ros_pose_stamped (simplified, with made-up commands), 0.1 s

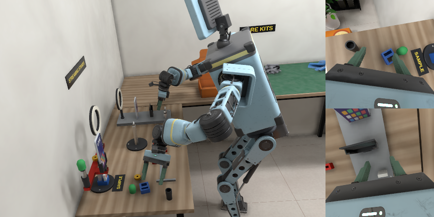R 509 -108 870, 31 6 -95, 20 -98 0, 56. L 385 570 866, 16 61 -78, 97 -25 0, 76. Base. Camera 75 1446 1703, 22 -85 -47, -97 -21 -9
right_pose: {position: {x: 0.5086, y: -0.1081, z: 0.8696}, orientation: {x: -0.982, y: -0.098, z: -0.160, w: 0.015}}
right_gripper: {position: 0.0560}
left_pose: {position: {x: 0.3852, y: 0.5705, z: 0.8657}, orientation: {x: -0.745, y: -0.578, z: -0.264, w: 0.203}}
left_gripper: {position: 0.0760}
base: {forward: 0.0000, left: 0.0000, turn_left: 0.000}

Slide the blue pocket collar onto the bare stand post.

right_pose: {position: {x: 0.5085, y: -0.1080, z: 0.8696}, orientation: {x: -0.982, y: -0.098, z: -0.160, w: 0.015}}
left_pose: {position: {x: 0.3932, y: 0.5680, z: 0.8593}, orientation: {x: -0.816, y: -0.472, z: -0.289, w: 0.165}}
base: {forward: 0.0001, left: 0.0001, turn_left: 0.000}
